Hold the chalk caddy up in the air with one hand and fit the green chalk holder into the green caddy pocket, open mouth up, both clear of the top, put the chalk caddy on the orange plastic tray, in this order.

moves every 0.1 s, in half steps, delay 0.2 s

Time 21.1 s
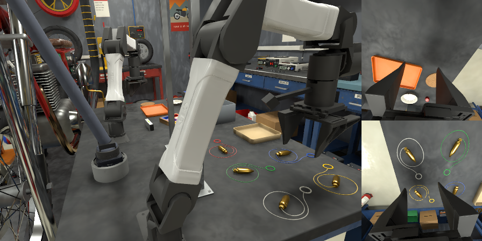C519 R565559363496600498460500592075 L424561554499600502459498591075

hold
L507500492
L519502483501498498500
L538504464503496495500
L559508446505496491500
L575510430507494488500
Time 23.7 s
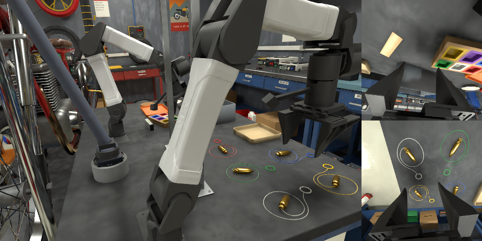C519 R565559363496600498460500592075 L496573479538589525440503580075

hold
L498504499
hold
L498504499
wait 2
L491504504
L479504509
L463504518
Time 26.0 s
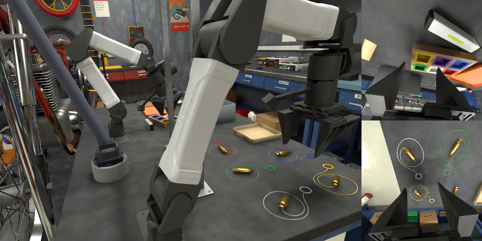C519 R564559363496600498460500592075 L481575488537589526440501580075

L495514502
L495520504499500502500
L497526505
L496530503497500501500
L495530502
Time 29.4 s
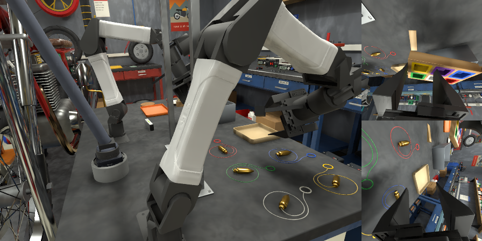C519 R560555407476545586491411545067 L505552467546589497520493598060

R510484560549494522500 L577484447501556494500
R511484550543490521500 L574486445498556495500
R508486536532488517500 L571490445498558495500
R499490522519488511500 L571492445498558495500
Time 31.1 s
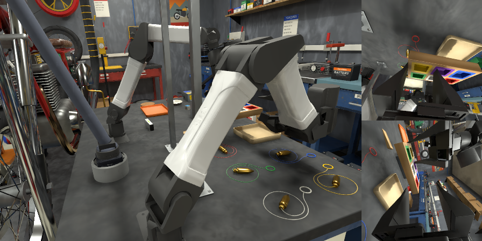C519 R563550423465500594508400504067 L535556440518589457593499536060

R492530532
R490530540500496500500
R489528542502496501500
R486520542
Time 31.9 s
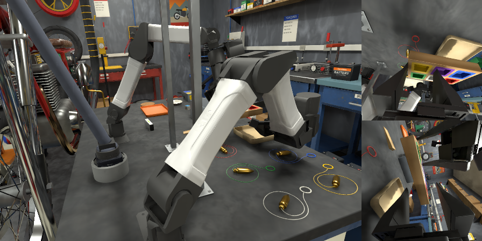C519 R559558436462500592509400503067 L535556440518589457593499536060

R497504514
hold
R500504504
R500504504500500500460
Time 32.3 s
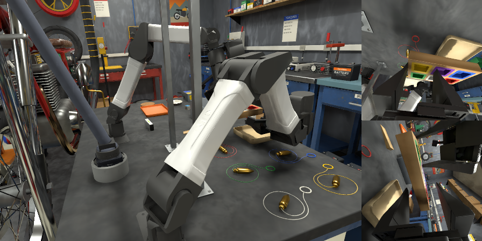C519 R558557438462500592509400503067 L535556440518589457593499536060

R500504504500500500460
R501504503500500500460
R501504503500500500468
hold
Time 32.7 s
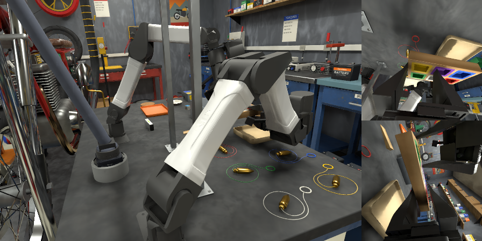C519 R558558438462500592509400503022 L536556440518588457593499536060

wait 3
L511486492498504492515
hold
L510488494
hold
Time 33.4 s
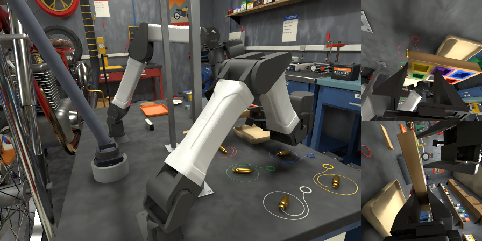C519 R558558438462500592509400503022 L536556440518588457593498535075

hold
hold
L505472496499502497500
L502458501499498497488
L496452528500488500500
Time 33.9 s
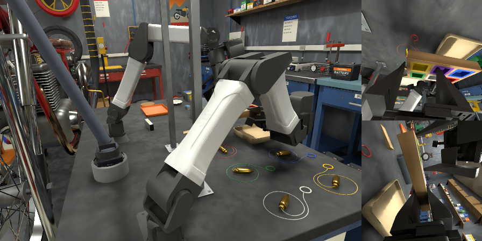C519 R558558438462500592509400503022 L536555440519588457593497535075

L490462556501476503478
L486480588502460501500
L484494608501450498478
L485510615501444498500
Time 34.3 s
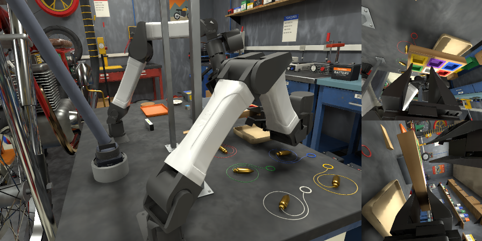C519 R558558438462500592509400503022 L536548449525588460588497548041

L493520613502442496497
L496534612502442496500
L494544611501442498500
L491552612501442498500
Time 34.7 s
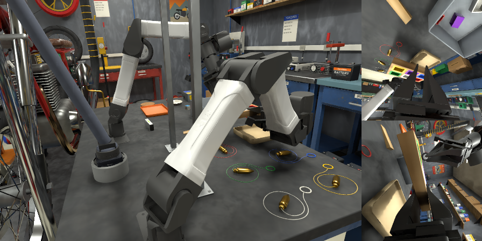C519 R558558438462500592509400503022 L534552471539588473564496577018

L489554611501440498500
L488554612502440496500
L488554610502442496500
L487552602502446496500
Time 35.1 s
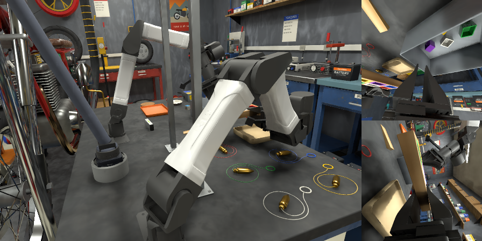C519 R558558438462500592509400503022 L532563491546588490531495595018

L487548586501452498500
L487540566501462498500
L488532546500474500500
L493522526499486502500
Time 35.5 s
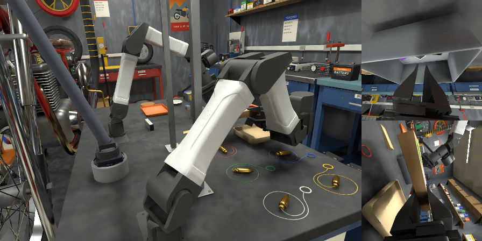C519 R558558438462500592509400503022 L530570508550587506499493600018

L495514513
hold
hold
L498506504
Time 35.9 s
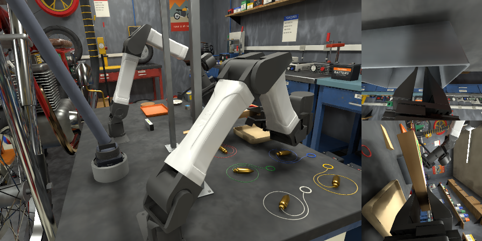C519 R558558438462500592509400503022 L530573511549587509494493600018

L498506504500498500500
hold
hold
hold
L498508504499496502500
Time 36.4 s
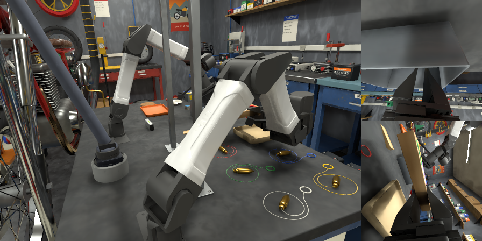C519 R558558438462500592509400503022 L530573511549587509494493600018

L497514505
L495522509502494501500
L495528509502492501500
L494534506
L496532503501496503500
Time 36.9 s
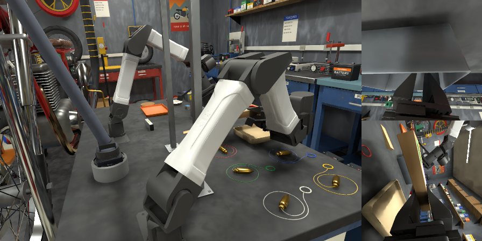C519 R558558438462500592509400503022 L529576512549587511491492599018

L497524501
L497516505
hold
L498508499
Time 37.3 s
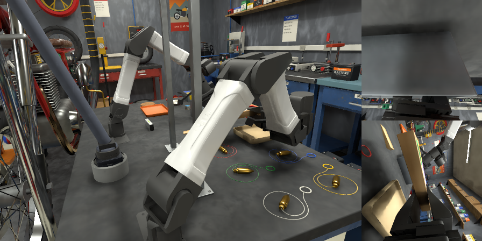C519 R558558438462500592509400503022 L529579513548587512490492599018

L498508499499498502483
hold
hold
hold
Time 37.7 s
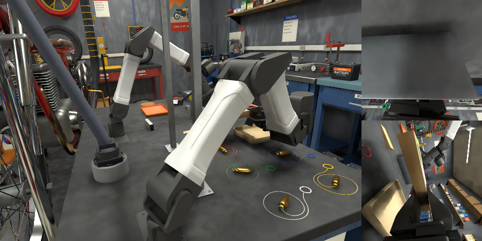C519 R558558438462500592509400503022 L529580513548587512489492599001

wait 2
L500490500
L501470494500502500500
L499446472500512500500
L499428444500526500500
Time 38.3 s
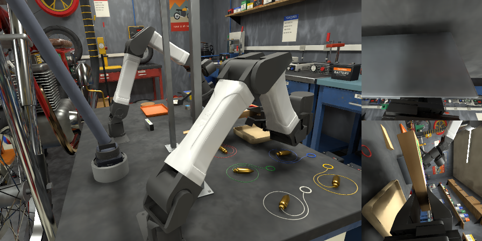C519 R558558438462500592509400503022 L529578512548587511490492599001

L501418419500538500500
L505416404498546499500
L508422395498548499500
L508430390498550499500
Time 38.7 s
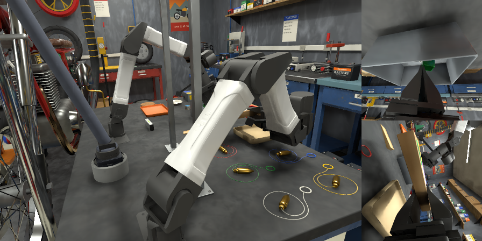C519 R558558438462500592509400503022 L529565499548588500511493599001

L505436387498550499500
L503438387498550499500
L504434386498550499500
L505432384499550497500
